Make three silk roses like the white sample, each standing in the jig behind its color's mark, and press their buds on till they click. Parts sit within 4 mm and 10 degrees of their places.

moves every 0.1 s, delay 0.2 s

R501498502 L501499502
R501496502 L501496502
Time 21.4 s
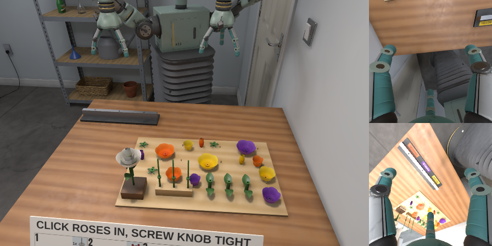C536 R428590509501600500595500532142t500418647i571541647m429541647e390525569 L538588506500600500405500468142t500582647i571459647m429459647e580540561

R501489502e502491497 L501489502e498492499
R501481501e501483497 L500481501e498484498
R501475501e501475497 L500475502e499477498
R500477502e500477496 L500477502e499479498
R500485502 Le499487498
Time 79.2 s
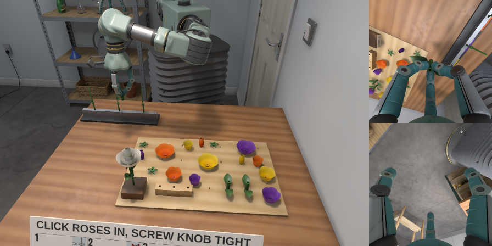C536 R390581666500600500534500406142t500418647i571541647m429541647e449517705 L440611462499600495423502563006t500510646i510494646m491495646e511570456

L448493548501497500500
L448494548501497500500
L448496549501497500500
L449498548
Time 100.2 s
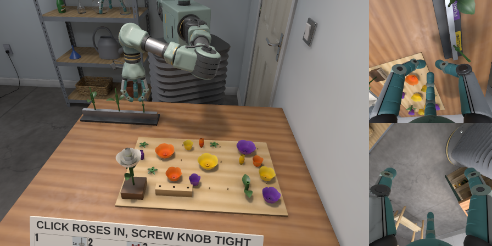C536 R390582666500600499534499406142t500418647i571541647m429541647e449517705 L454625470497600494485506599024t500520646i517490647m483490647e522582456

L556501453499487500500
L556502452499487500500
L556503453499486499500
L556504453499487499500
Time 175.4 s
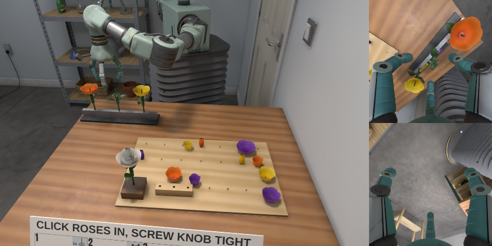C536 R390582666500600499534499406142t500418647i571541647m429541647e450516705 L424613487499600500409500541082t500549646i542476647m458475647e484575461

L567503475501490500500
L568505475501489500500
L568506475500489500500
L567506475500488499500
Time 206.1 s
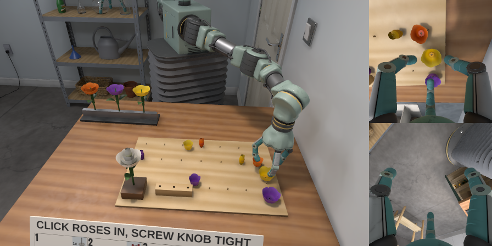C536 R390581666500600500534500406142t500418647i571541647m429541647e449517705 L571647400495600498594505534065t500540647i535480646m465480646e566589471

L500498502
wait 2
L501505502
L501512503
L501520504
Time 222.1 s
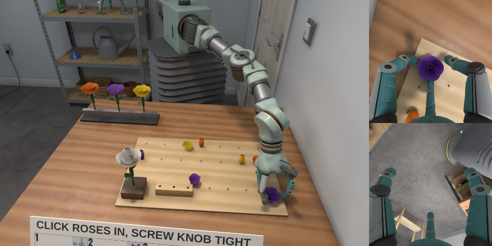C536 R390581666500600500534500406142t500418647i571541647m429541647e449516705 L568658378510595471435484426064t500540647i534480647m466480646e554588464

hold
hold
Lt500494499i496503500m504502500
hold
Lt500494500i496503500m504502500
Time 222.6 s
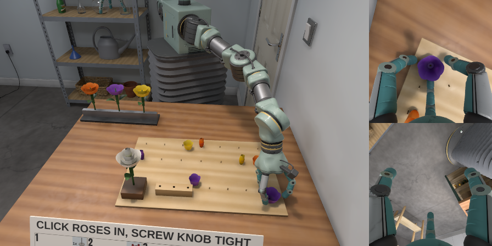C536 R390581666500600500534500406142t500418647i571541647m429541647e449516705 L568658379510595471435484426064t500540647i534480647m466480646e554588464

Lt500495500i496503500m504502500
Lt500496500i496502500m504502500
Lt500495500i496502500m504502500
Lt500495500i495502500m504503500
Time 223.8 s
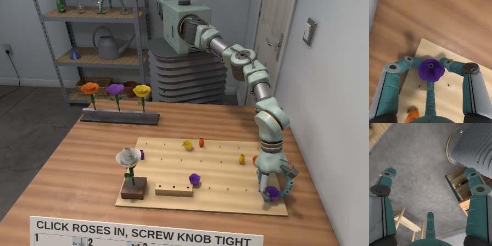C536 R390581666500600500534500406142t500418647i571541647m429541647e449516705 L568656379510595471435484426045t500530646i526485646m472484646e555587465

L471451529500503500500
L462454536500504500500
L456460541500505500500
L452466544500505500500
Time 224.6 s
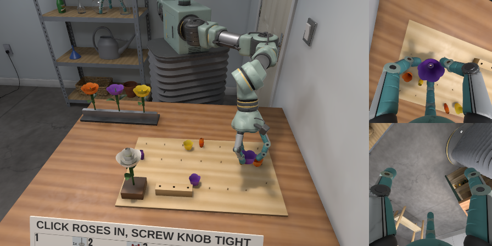C536 R390581666500600500534500406142t500418647i571541647m429541647e449517704 L548632396508595470429484431045t500530646i526485646m472484646e574576477

L449481549501506501500e500492501
L449482549501506500500e497494498
L449482548501506500500
L448484548501507500500
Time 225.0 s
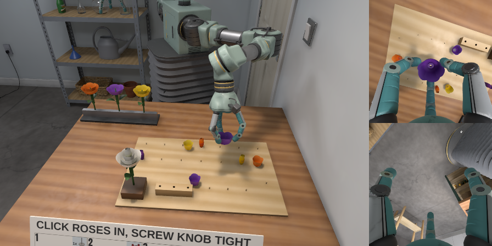C536 R390582666500600500534500406142t500418647i571541647m429541647e449517704 L531625411506595470425484435045t500530646i526485646m472484646e576573480

L448485548501507500500
L448486549501507501500
L448487549501507501500e475502481
L448487548501507501500e468506477
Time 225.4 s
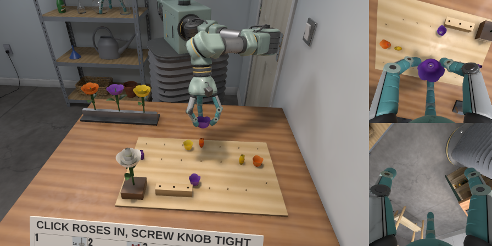C536 R390581666500600500534500406142t500418647i571541647m429541647e449516705 L514620426504595470421484441045t500530646i526485646m472484646e574571477

L448488548501507500500
L448488548501506500500
L448490548500506500500
L448490548500506500500
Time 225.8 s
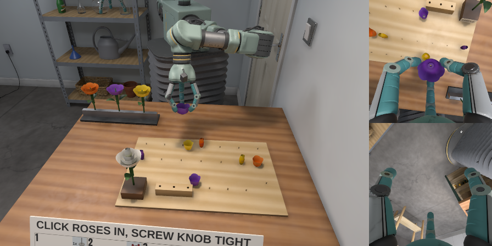C536 R390582666500600500534500406142t500418647i571541647m429541647e449517704 L497616441501595470417484447045t500530646i526485646m472484646e565572471

L448491548500507500500
Re499500500 L451493546501506500500e423531474
Re499500500 L457495540501505501500e431521482
Re499500500 L464495534500504501500e443506489
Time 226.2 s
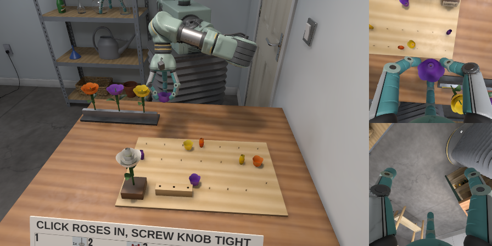C536 R390581666500600500534500406142t500418647i571541647m429541647e449517704 L480613456500595469413484453045t500530646i526485646m472484646e547576461

L469493530500504500500e452496493
Re498500500 L468494532500504500500e449490495
L461494538500504500500e439486499
L453495544500505500500e430483502
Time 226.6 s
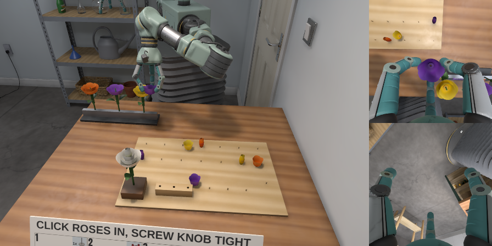C536 R390582666500600500534500406142t500418647i571541647m429541647e449517705 L467612468497595470411484458045t500530646i526485646m472484646e527581456

L448496547500505500500e425481507
L447497548500505500500e425481512
L448498549500504500500e427480517
L450500548500504501500e431482521
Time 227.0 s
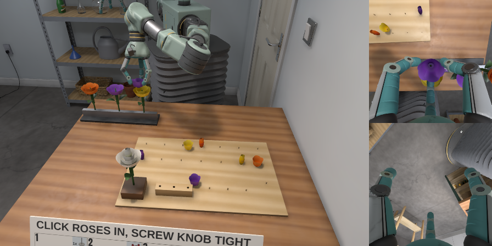C536 R390582666500600500534500406142t500418647i571541647m429541647e449517705 L453610480496595470409484462045t500530646i526485646m472484646e506576456

L451502546500504501500e436483524
L459506539e448486523
L469509529e461492519
L481509518e477495512
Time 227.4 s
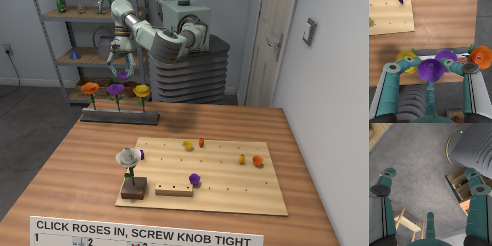C536 R390582666500600500534500406142t500418647i571541647m429541647e449517705 L436610495495595470407484467045t500530646i526485646m472484646e484570462

L492506509500501501500
L498502503
hold
hold
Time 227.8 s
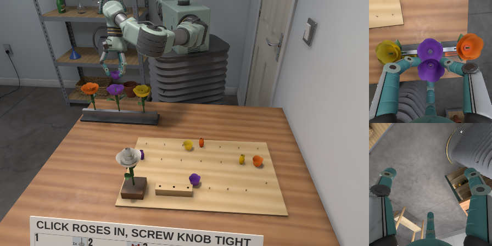C536 R390582666500600499534499406142t500418647i571541647m429541647e449517705 L427613503494595470407484468045t500530646i526485646m472484646e474567467

hold
hold
hold
L502500499
hold
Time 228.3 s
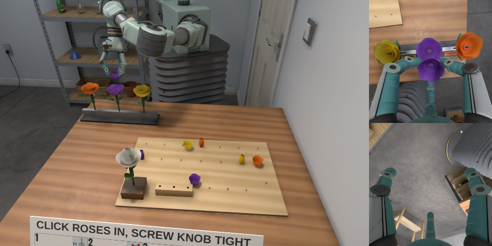C536 R390582666500600499534499406142t500418647i571541647m429541647e449517705 L427614503494595470406484469045t500530646i526485646m472484646e474567467

hold
L502499499
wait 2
L501499500
L501499498501500500500
L500500492504500499500
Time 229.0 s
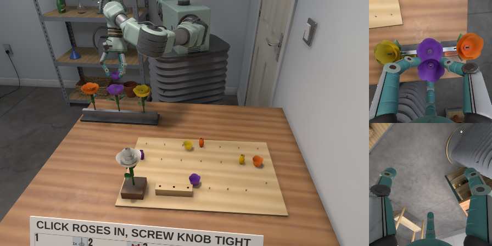C536 R390582666500600499534499406142t500418647i571541647m429541647e449517705 L427614503494595470406484469045t500530646i526485646m472484646e474567466

L499501484507500499500e518502491
L498504476511500498500e524507488
L498507474512500498500
L499511480510500499500
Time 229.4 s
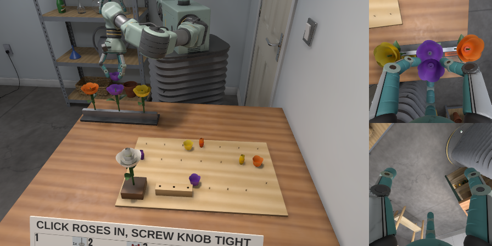C536 R390582666500600499534499406142t500418647i571541647m429541647e449517705 L427614501494596473406485468045t500530646i526485646m472484646e476568465

L500513489506500500500
L501513496503500500500
L501512499
L501511500
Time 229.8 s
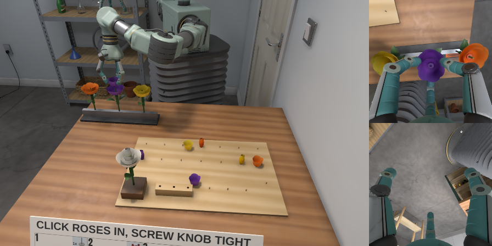C536 R390581666500600499534500406142t500418647i571541647m429541647e449517705 L426618495496599484406491467045t500530646i526485646m472484646e483572462

L500510499
L501507499
hold
hold
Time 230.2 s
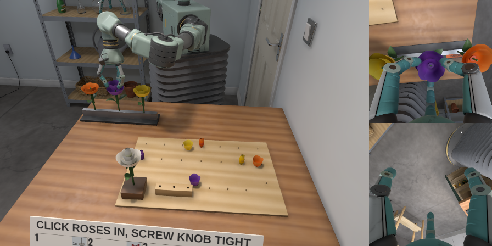C536 R390582666500600499534499406142t500418647i571541647m429541647e449517705 L426622494496599485406491467045t500530646i526485646m472484646e484574461

hold
Li498501500m505501499
Lt500499500i499501500m502501499
Lt500501500i500500499m499500500
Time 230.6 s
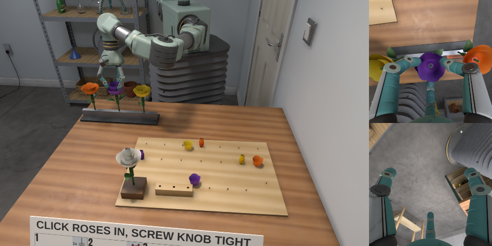C536 R390582666500600499534499406142t500418647i571541647m429541647e449517705 L426623494496599485406491467045t500530646i527485646m472484646e484575461

Lt500502500i501499500m498500500
Lt500503500i502498500m497499500
Lt500504500i504498500m496498500
Lt500508500i506496500m494496500
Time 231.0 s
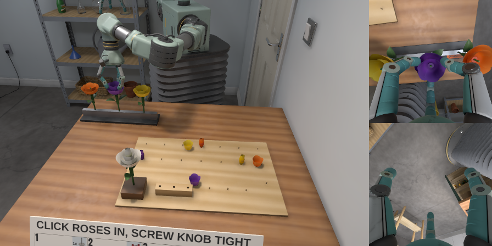C536 R390582666500600499534499406142t500418647i571541647m429541647e449517705 L426623494496599485406491467048t500531646i528485646m471484646e484575461

Lm496497500
hold
Li502499500
hold
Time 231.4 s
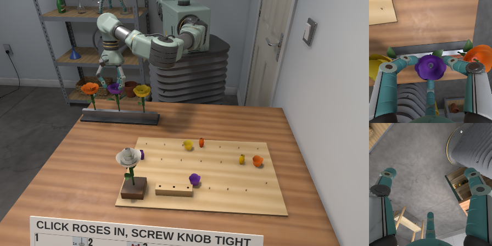C536 R390582666500600499534499406142t500418647i571541647m429541647e449517705 L426623494496599485406491467061t500539646i533481646m466480647e484575461

L501492500
L502482499
L512473492
L527469482500501500500
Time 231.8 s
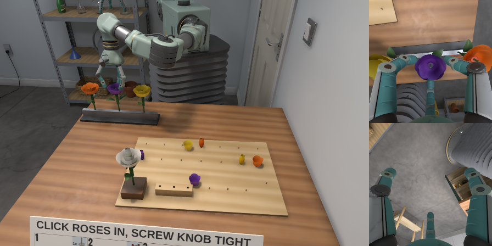C536 R390582666500600499534499406142t500418647i571541647m429541647e449517705 L426623494496599485406491467063t500540646i534480646m466480647e484575461

L543474470501502500500
L554482462501503500500
L559492458501503499500
L561499457501503499500
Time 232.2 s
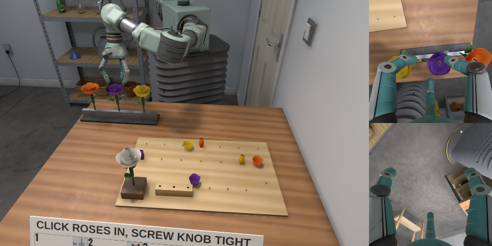C536 R390582666500600499534499406142t500418647i571541647m429541647e449517705 L434613488496599485406491468063t500540646i534480646m466480647e491570459

L560505458501503499500
L560509458501504499500
L559512459501504499500
L559515459501504499500
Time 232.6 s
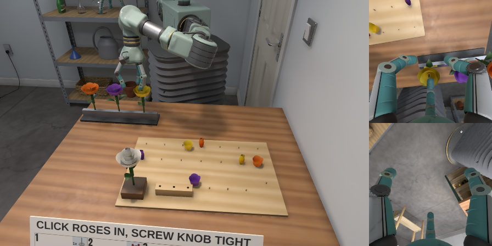C536 R390582666500600499534499406142t500418647i571541647m429541647e449517705 L453613474496599487405492471063t500540646i534480646m466480647e515573456

L559518459501504500500
L559520459501504500500
L558523460501504500500
L556526461501504499500
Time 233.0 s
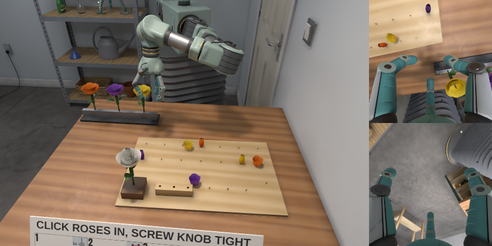C536 R390582666500600499534499406142t500418647i571541647m429541647e449517705 L472618461495599488403493476063t500540646i534480646m466480647e538580458

L554530462501504499500
L552535463e545516525
L548540467500503500500e538518524
L542546472e530518521
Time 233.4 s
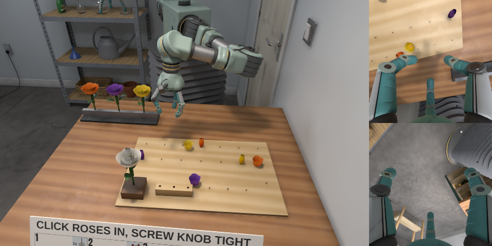C536 R390581666500600499534499406142t500418647i571541647m429541647e449517705 L490627448495599490402494480063t500540646i534480646m466480647e557587466

L532544479500502500500e521515516
L520539487e513514511
L511526494500501500500e506510506
L504514498e503506503
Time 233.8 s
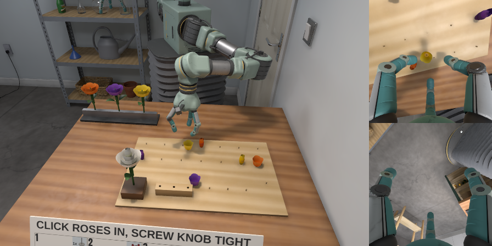C536 R391581666500600500534500406142t500418647i571541647m429541647e449517705 L502640440495599491402494482063t500540646i534480646m466480647e568592473

hold
hold
hold
hold
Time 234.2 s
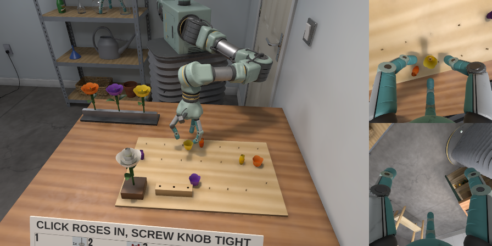C536 R390582666500600500534500406142t500418647i571541647m429541647e449517705 L505647438495599491402494483063t500540646i534480646m466480647e570594475

hold
L500498502
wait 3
L501499501
L501505501t500495500i496502500m504503500
L502512502
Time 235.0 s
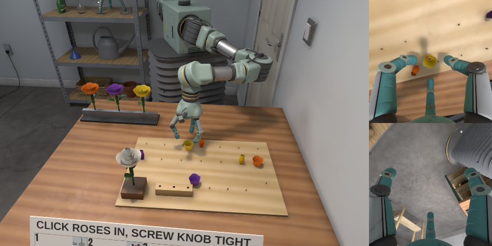C536 R390582666500600500534500406142t500418647i571541647m429541647e449517705 L504647438495599491402494483063t500540646i534480646m466480647e570594475

L502519502
L502522501t500496500i496502500m504502500
L501521501t500498500
L501516501t500497499i496502499m504502499
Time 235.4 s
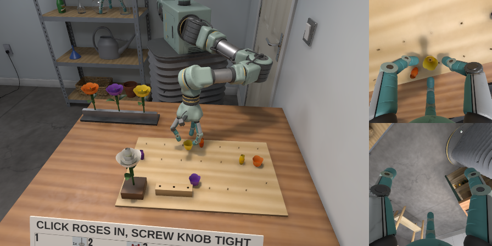C536 R390581666500600500534500406142t500418647i571541647m429541647e449517705 L505651439495600491402494483054t500535646i531482646m469483646e570595475

L500509501t500499500i499501500m502501500
Lt500497499i497502499m504502499
L501501501t500499500i499501500m501501500
L501499501t500498499i497502499m503502499
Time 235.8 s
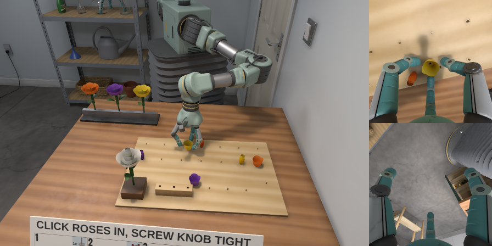C536 R390581666500600500534500406142t500418647i571541647m429541647e449517705 L505657439495599491402494483047t500532646i528484646m473484646e570596475

Lt500501501i501499501m498499501
hold
Lt500497501i498501501m503501501
Lm504502500
Lt500495500i496502500
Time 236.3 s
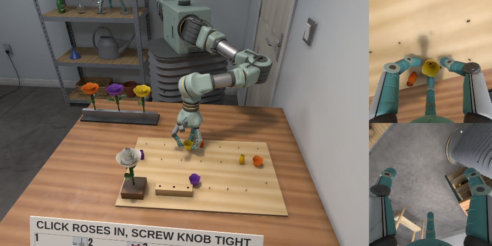C536 R390581666500600500534500406142t500418647i571541647m429541647e449517705 L505657439495599491402494483046t500532646i527485646m474485646e571596475

Lt500495500i496502500m504503500
Lt500495500i496502500m504503500
Lt500495500i496503500m504502500
Lt500499500i500501500m501500500
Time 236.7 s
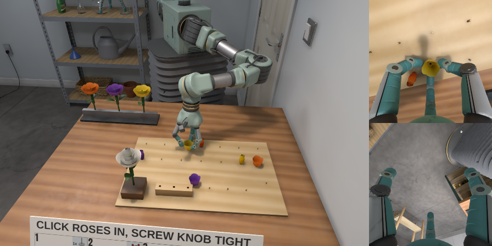C536 R390581666500600500534500406142t500418647i571541647m429541647e449517705 L505657439495599491402494483035t500525647i523487647m478487647e571596475

Lt500497499i496503498m505503498
L500494501500501500500
L500484502500502500500t500495498i494503498m505504498e499498499
L497469505500505500500e499494498
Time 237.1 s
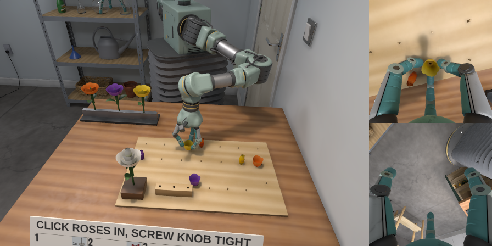C536 R390582666500600500534500406142t500418647i571541647m429541647e449517705 L505657439495599491402494483033t500524647i522488647m479488647e571596475

L491455512500509500500e496489495
L484447520500514499500i496503499e491485491
L476445529500519499500
L472448534500522499500
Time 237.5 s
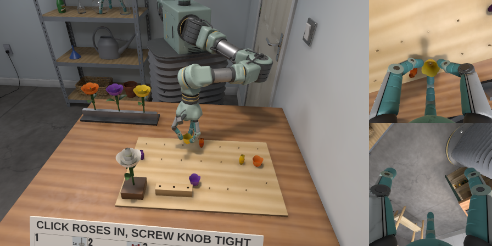C536 R390582666500600500534500406142t500418647i571541647m429541647e449517705 L503647440494599491401494489032t500524647i521487646m479488647e570595475

L469453538501524499500
L468459539501524499500
L467463540501524500500
L467467540501524500500
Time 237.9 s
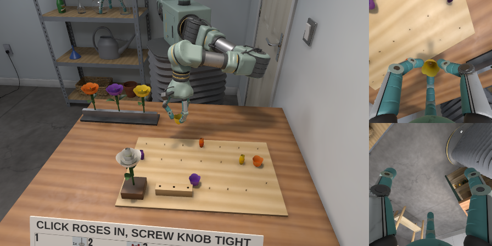C536 R390582666500600500534500406142t500418647i571541647m429541647e449516705 L494631451494600493401495513032t500524647i521487647m479488647e566589471

L467469541501525500500
L466471542500525500500
L465473543500525501500
L462474545500524501500
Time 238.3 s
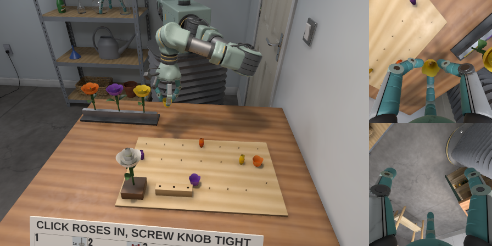C536 R390582666500600500534500406142t500418647i571541647m429541647e449517705 L483621463492600495408495539032t500524647i521487647m479488647e556584465

L460476547500524501500
L459479549500523501500
L459484550500521501500
L464492544501517501500e445483494
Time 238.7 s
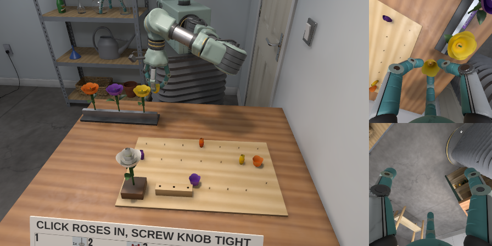C536 R390582666500600500534500406142t500418647i571541647m429541647e449517705 L470613478491600497422494562032t500524647i521487647m479488647e541580459

L473502534501512500500
L484506521501507500500
L493506511
hold
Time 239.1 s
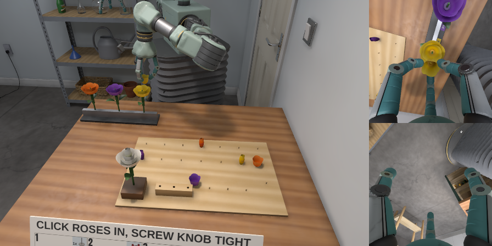C536 R390582666500600500534499406142t500418647i571541647m429541647e449517705 L459611491490600499435494576032t500524647i521487647m479488647e522575456

L501500501500500501500
L501499500
hold
hold
